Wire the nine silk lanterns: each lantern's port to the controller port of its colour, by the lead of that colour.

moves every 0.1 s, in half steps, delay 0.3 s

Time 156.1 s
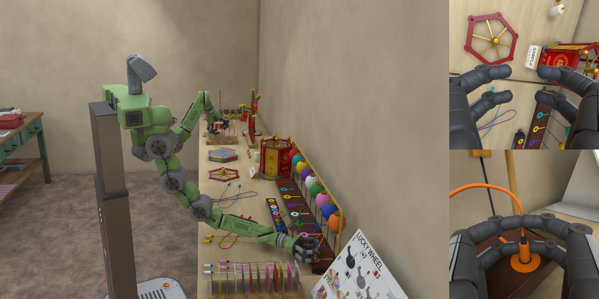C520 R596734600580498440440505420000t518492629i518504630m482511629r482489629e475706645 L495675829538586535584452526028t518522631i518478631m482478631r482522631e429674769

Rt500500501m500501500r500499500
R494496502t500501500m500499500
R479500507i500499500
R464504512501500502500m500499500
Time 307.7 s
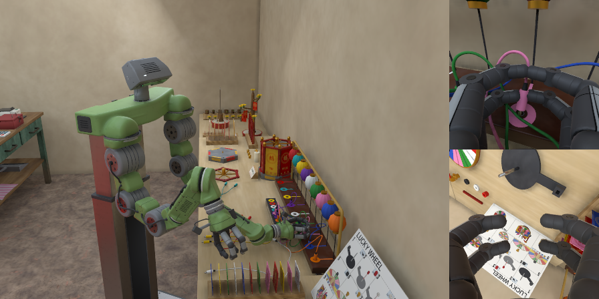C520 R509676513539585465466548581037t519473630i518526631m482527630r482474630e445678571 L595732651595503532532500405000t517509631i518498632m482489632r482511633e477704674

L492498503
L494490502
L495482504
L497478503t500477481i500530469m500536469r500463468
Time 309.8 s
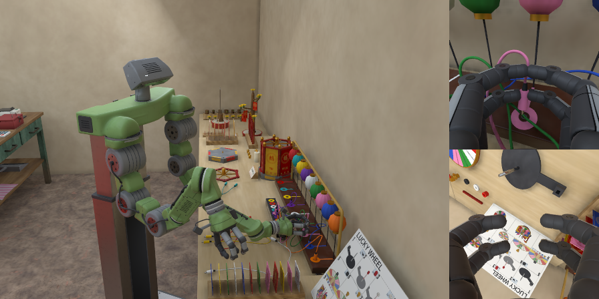C520 R510677513539585465466548581037t519473630i518526631m482527630r482474630e445678571 L593729651595504532532501405000t518509632i518498633m482490633r482511634e474704676

L447472468
L440468459t500484488i500521482m500527481r500472480
L437464452t500482486i500524478m500530478r500469476
L438460447t500480484i500527475m500533474r500466473
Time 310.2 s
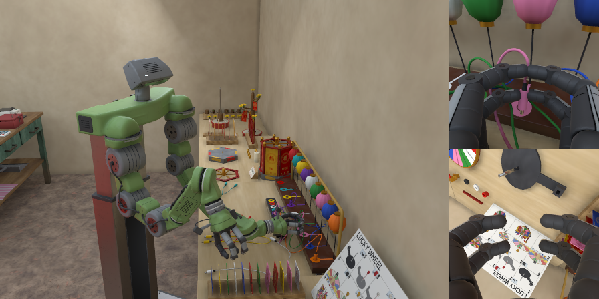C520 R510677513539585465466548581037t519473630i518526631m482527630r482474630e445678571 L585725646595505532532501405000t518509632i518498633m482490633r482511634e470705677

L439462447t501478481i500530470m500535470r500464468
L447464450t501476479i500532466m500537466r500462464
L459466459t500474476i500534462m500539462r500460460
L474474473t500475477
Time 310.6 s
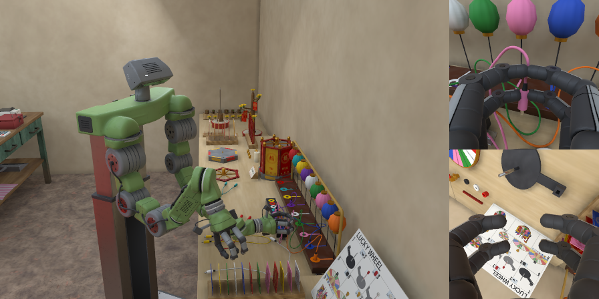C520 R510677513539585465466548581037t519473630i518526631m482527630r482474630e445678571 L573718637595505532532501405000t518509632i518498632m482490633r482511634e465704676

L488488489t500476478i500533465m500538464r500461463
Lt500479483i500529472m500535471r500465470
Lt500482486i500525478m500531477r500469476
Lt500485489i500521483m500526482r500473481
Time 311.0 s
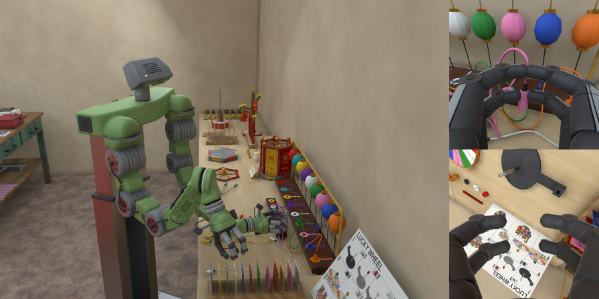C520 R510677513539586465466548581037t519473630i518526631m482527630r482474630e445678571 L564711627595504532532501405000t518508632i518498632m482490633r482511634e463702673

Lt500486489i500520484m500525483r500474482
hold
L499500503m500525483
L495510504499498509500
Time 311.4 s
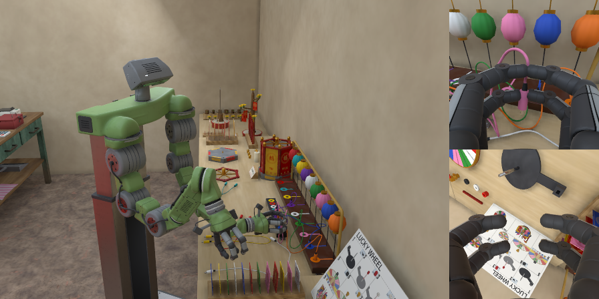C520 R510677513539585465466548581037t519473630i518526631m482527630r482474630e445678571 L564711628595504532532501405000t518509632i518498632m482490633r482511634e463702673

L489522506498496518500
L486528507496496533500
L484532510496498550500
L476532510494498563500t500484488i500522482m500527481r500472480
L465536508492498570500t500482486i500525478m500530477r500469476
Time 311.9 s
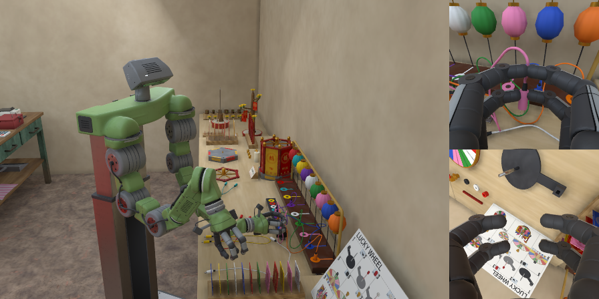C520 R510677513539585465466548581037t519473630i518526631m482527630r482474630e445678571 L564713628594509533533501406000t518509632i518498632m482490633r482511634e463702673

L454538503492500575500t500480484i500527475m500533474r500467473
L448540501490502575500t500478481i500530470m500535469r500464468
L440540497485504575500t500476479i500532466m500537466r500462464
L436542492483506574500t500475476i500534462m500539461r500460460
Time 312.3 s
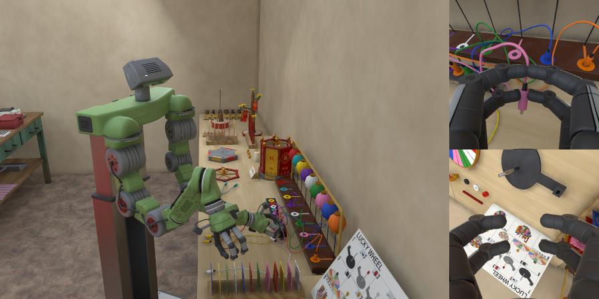C520 R509677513539585465466548581037t519473630i518526631m482527630r482474630e445678571 L558723629580550533532512406000t518509632i518498632m482490633r482511634e464698673

L436544486478508571500t500475477m500539462
L437548483473510569500i500534463
L450544483471510558500
L465540484475510544500
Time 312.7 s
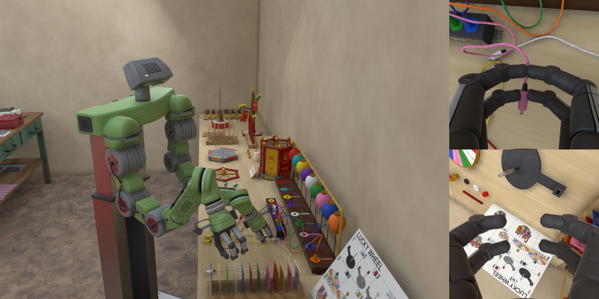C520 R510677513539585465466548581037t519473630i518526631m482527630r482474630e445678571 L544733628543587524520516403000t518509632i518498632m482490633r482511634e468692671

L478540491484508527500
L489534498
L494520502t501476479i500533465m500538464r500462463
L499506503t501478483i500529472m500535471r500465470
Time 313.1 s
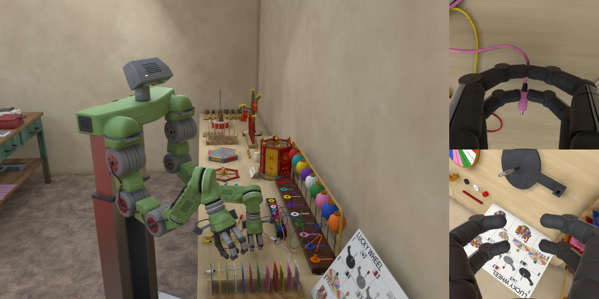C520 R510677513539585465466548581037t519473630i518526631m482527630r482474630e445678571 L532743623504600503507503400000t518509632i518498632m482490633r482511634e473691672

Lt501482487i500525478m500531477r500469476
L501498502498500501500t500485490i500521484m500526483r500474482
Lt500486490i500520484m500525484
Lm500525483
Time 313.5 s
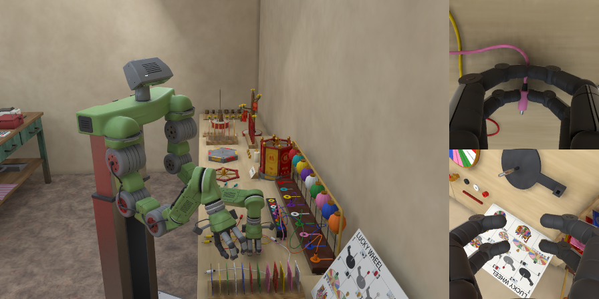C520 R510677513539585465466548581037t519473630i518526631m482527630r482474630e445678571 L531747622500600500506500400000t518509632i518498632m482490633r482511634e473693673

hold
L499500503
L497508503
L498516505502498499500
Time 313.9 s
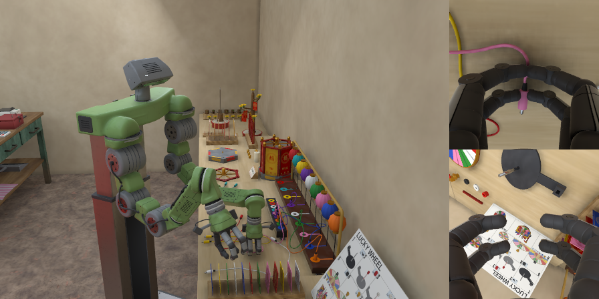C520 R510677513539586465466548581037t519473630i518526631m482527630r482474630e445678571 L531747622500600500506500400000t518509632i518497633m482489634r482511634e473693673

L499516504
L499510503
L499508503t501484487i500523479m500529479r500471478
Lt501481485i500526476m500532476r500468475
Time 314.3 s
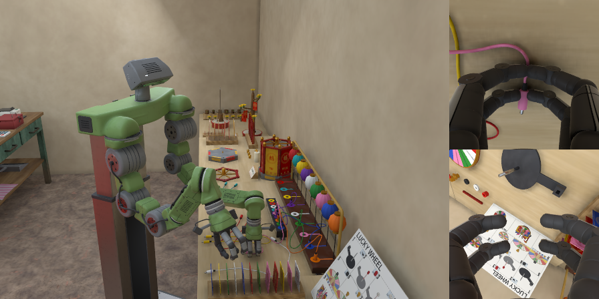C520 R510677513539585465466548581037t519473630i518526631m482527630r482474630e445678571 L531749622500600500506500400000t518509632i518497633m482489633r482511634e473694673

Lt501479483i500529472m500534472r500466471
L499508503t500477480i500531468m500536468r500463467
L501500502t500476478i500533464m500538464r500462463
Lm500538465r500462464
hold
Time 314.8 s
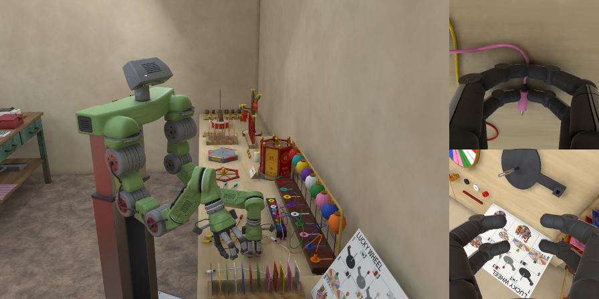C520 R509677513539585465466548581037t519473630i518526631m482527630r482474630e445678571 L531750622500600500506500400000t518508632i518497633m482489633r482511633e473694673

hold
hold
hold
hold
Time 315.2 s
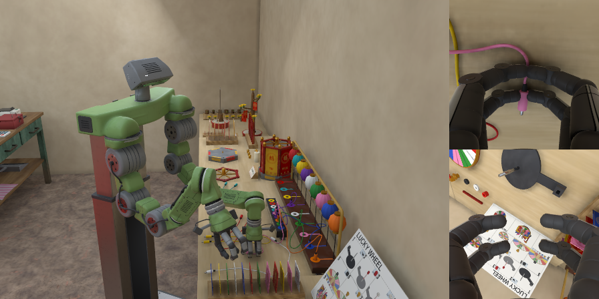C520 R510677513539586465466548581037t519473630i518526631m482527630r482474630e445678571 L531750622500600500506500400000t518508632i518497632m482489632r482511633e473694673

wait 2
Lt501476479i500533466m500538466
Lt501483485i500524476m500530476r500470475
Lt501498494i500503491m500510491r500490490
Lt500509499i500486498m500494498r500506497
Lt500511499i500483499m500491498r500508497
Lt500510502i500484502m500491500r500508499
Lt500504501i500493501m500495500r500505500
Lm500499500r500501500
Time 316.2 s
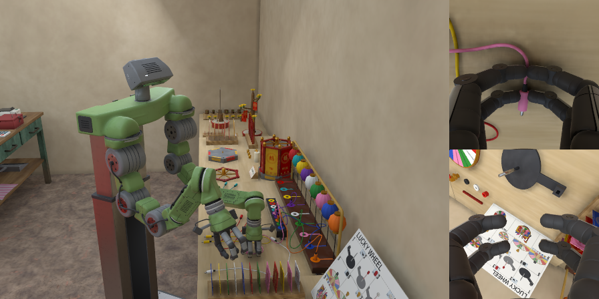C520 R510677513539585465466548581037t519473630i518526631m482527630r482474630e445678571 L531750622500600501506501400000t518510629i518495629m482488631r482512631e473694673

L499496503t500499500i500501500
L498490501r500499500
L498482501
L499462503
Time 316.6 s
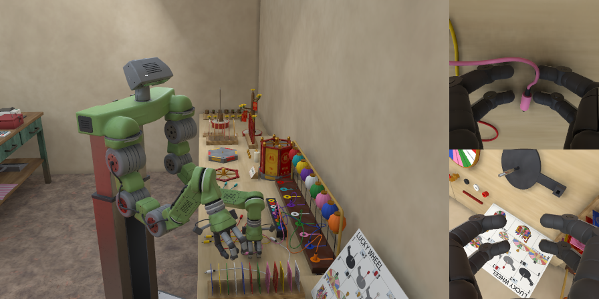C520 R510677513539585465466548581037t519473630i518526631m482527630r482474630e445678571 L531750622500600500506500400023t518520631i518481630m482480630r482519630e473694673

L499448503
L499462503
hold
L498498501
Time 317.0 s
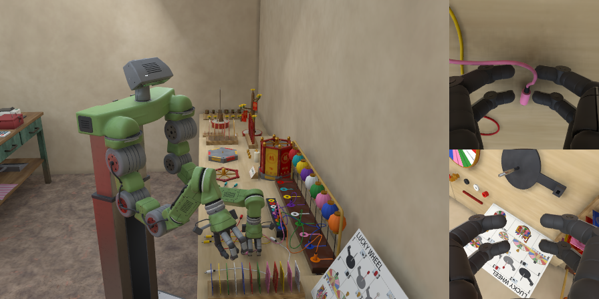C520 R510677513539586465466548581037t519473630i518526631m482527630r482474630e445678571 L531747622500600500506500400021t518519631i518481630m482481630r482519630e473692673

hold
hold
hold
hold
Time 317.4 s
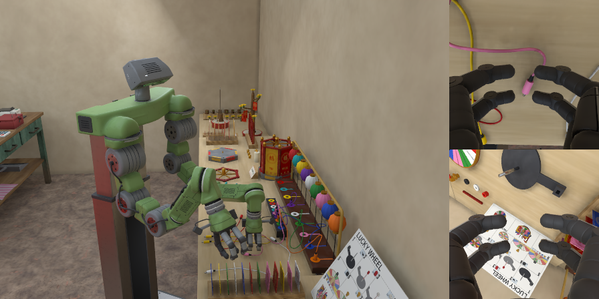C520 R510677513539585465466548581037t519473630i518526631m482527630r482474630e445678571 L531741622500600500506500400021t518519631i518482630m482481630r482519630e474690673

hold
hold
L497504497500518500500
L492508490500534500500
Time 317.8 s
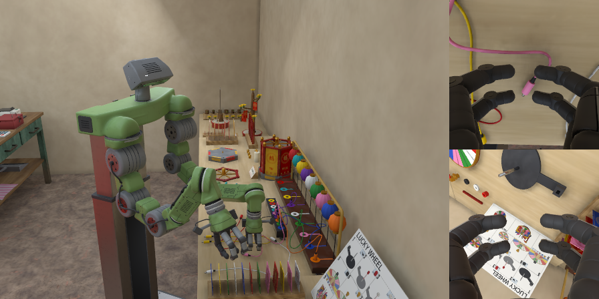C520 R510677513539585465466548581037t519473630i518526631m482527630r482474630e445678571 L531741622500600500506500400021t518519631i518482630m482481630r482519630e474690673

L489508487498540501500
L489508487497540499500
L491514486499540498500
L492522488500538500500
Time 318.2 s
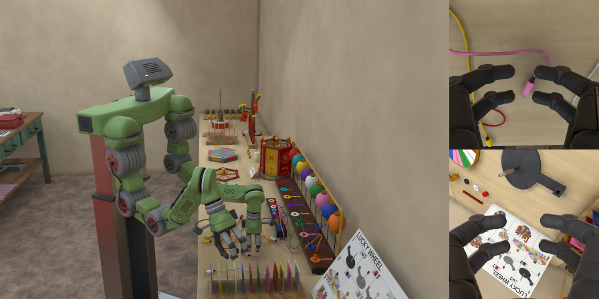C520 R510677513539585465466548581037t519473630i518526631m482527630r482474630e445678571 L530742621500600501494501400021t518519631i518482630m482481630r482519630e474690672

L496528493500524500500
L497532499
L499526503
L499516503
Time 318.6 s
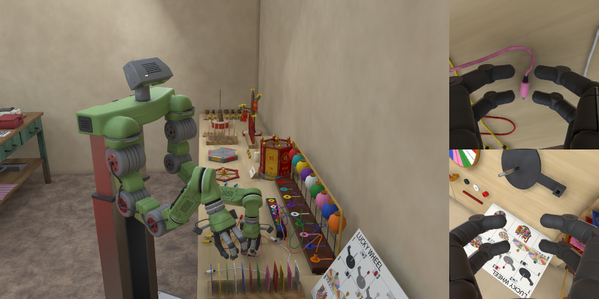C520 R509677513539585465466548581037t519473630i518526631m482527630r482474630e445678571 L528745618500600500465500406021t518519631i518482630m482481630r482519630e473690671

L499508503
hold
hold
hold
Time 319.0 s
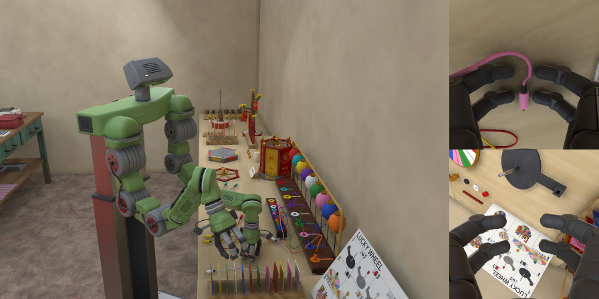C520 R510677513539586465466548581037t519473630i518526631m482527630r482474630e445678571 L528750617500600500462500408021t518519631i518482630m482481630r482519630e473692671

Lt500496500i500505500m500505500r500496500
hold
Lt500496500i500505500r500496500
Lt500497500i500505500m500504500r500496500
Lt500497500i500505500m500504500r500496500
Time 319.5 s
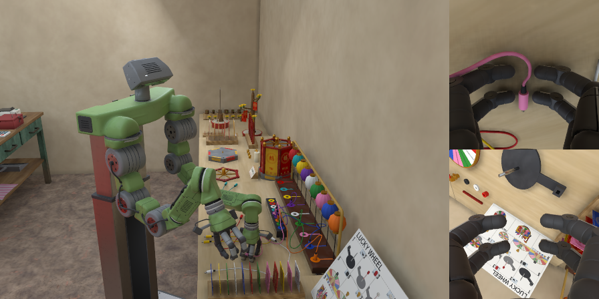C520 R509677513539585465466548581037t519473630i518526631m482527630r482474630e445678571 L528751617500600500462500408019t518518630i518482630m482482630r482518630e473693671

Lm500504501r500496501
Lt500497500i500505500m500499500r500501500
Lt500496500i500505500m500499500r500501500
Lt500496500
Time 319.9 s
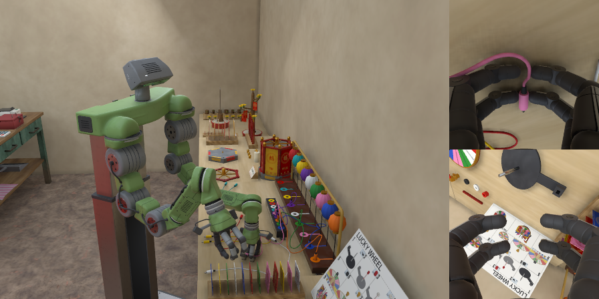C520 R510677513539585465466548581037t519473630i518526631m482527630r482474630e445678571 L528751617500600500462500408008t518513630i518489630m482487630r482513630e473693671

Lt500496500i500505500
Lt500496500i500505500
Lt500499500
Lt500492494i500513491m500514493r500487493
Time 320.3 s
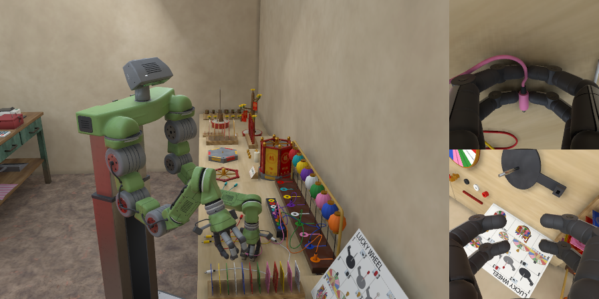C520 R510677513539585465466548581037t519473630i518526631m482527630r482474630e445678571 L528751617500600500462500408000t518509630i518494630m482486630r482514630e473693671

Lt500483487i500525479m500526482r500474482
Lt500477480i500532467m500532471r500468472
Li500531470m500531473r500469474
Lt500480484i500530472
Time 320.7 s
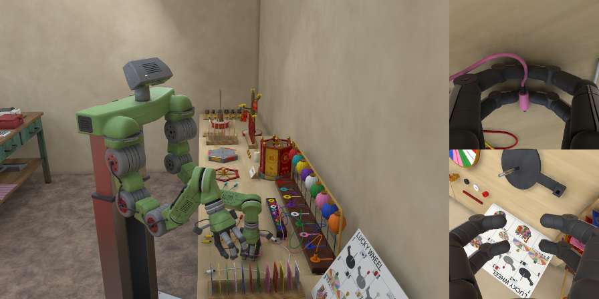C520 R509677513539585465466548581037t519473630i518526631m482527630r482474630e445678571 L528751617501600500462500407000t518509631i518495631m482488630r482513630e473693671

Li500530471
Lt501480483
Lr500469475
Lt501479482
hold
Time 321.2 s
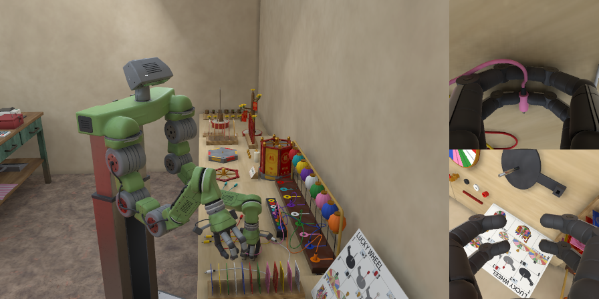C520 R510677513539585465466548581037t519473630i518526631m482527630r482474630e445678571 L528751617500600500462500407000t518506629i518497629m482489628r482511628e473693671

Lt499479482
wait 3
L498496501m500531475
L498492501i500531469
L501480502t500479482m500532474
L501468502
L499466503
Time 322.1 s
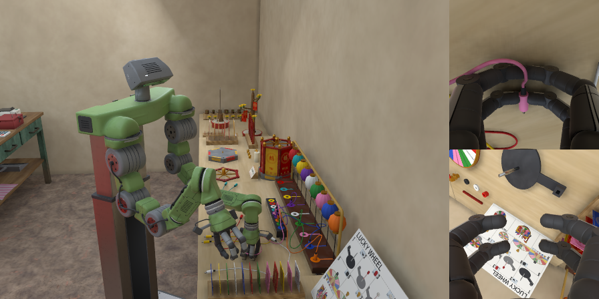C520 R510677513539585465466548581037t519473630i518526631m482527630r482474630e445678571 L528751617500600500462500407000t518506629i518497630m482489628r482510628e473693671

hold
L499494503
hold
hold
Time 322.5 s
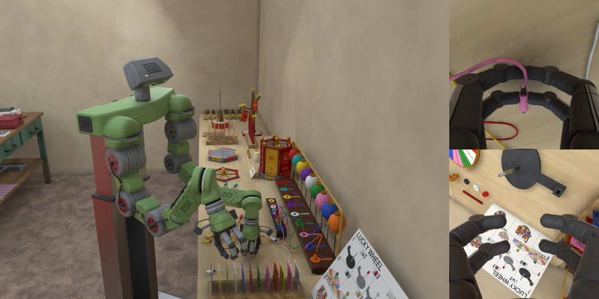C520 R510677513539585465466548581037t519473630i518526631m482527630r482474630e445678571 L528745617500600500462500407000t518506629i518497630m482489628r482511628e473691671

hold
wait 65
L501478504
L504456507501496496500
L520438514505486484500
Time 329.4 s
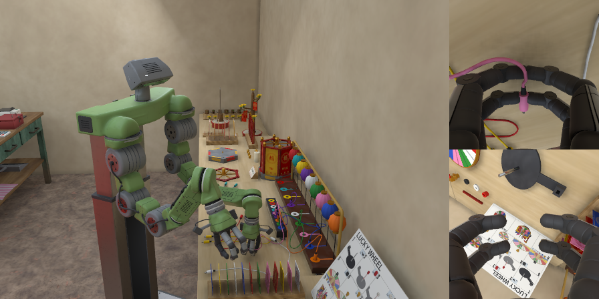C520 R510677513539585465466548581037t519473630i518526631m482527630r482474630e445678571 L528745617500600500462500407000t518506629i518497630m482489628r482511628e473690671

L536430524511476471500
L558428535513470458500
L576432544513468447500
L588440548512468441500
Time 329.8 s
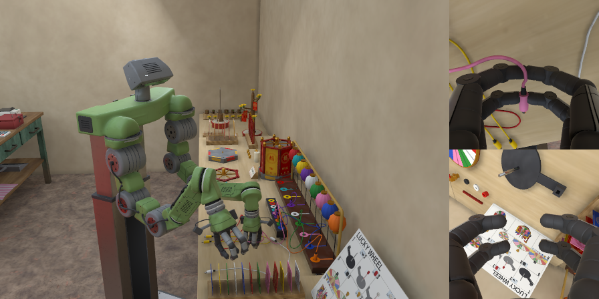C520 R510677513539585465466548581037t519473630i518526631m482527630r482474630e445678571 L532735619508600503469505405000t518506629i518497630m482489628r482511628e473688671

L594448552510468435500
L599456555506472432500
L599462555503476429500
L597468555504480425500
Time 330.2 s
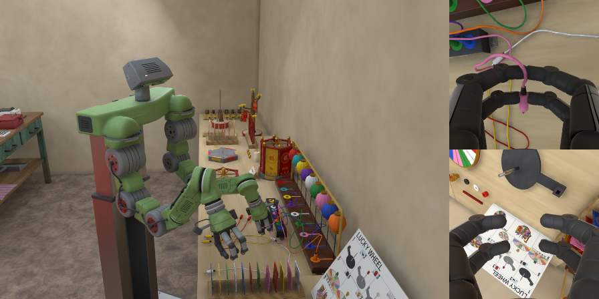C520 R509677513539585465466548581037t519473630i518526631m482527630r482474630e445678571 L549721629543589517497521402000t518506629i518497630m482489628r482511628e471687672

L592474553505484422500
L585480549504492420500
L573486540505498422500
L550500529506502432500
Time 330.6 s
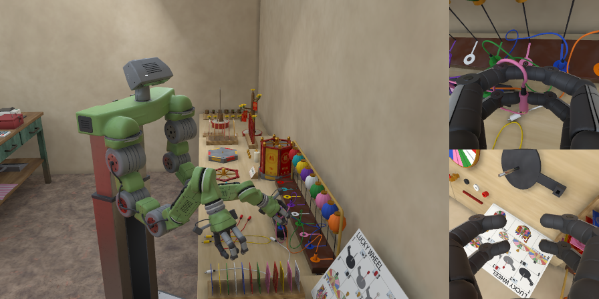C520 R510677513539585465466548581037t519473630i518526631m482527630r482474630e445678571 L571713641577556531525518405000t518506629i518497630m482489628r482511628e469694674

L530510515506506445500
L518520509505508465500
L513526506502506482500
L525524506
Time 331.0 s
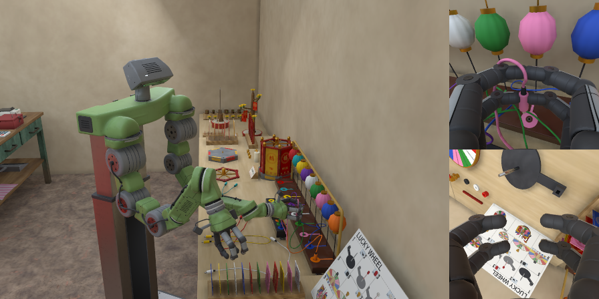C520 R510677513539585465466548581037t519473630i518526631m482527630r482474630e445678571 L585709649593510535534507406000t518506629i518497630m482489628r482511628e468703678

L539520508
L542520505
L533526504
L520534504
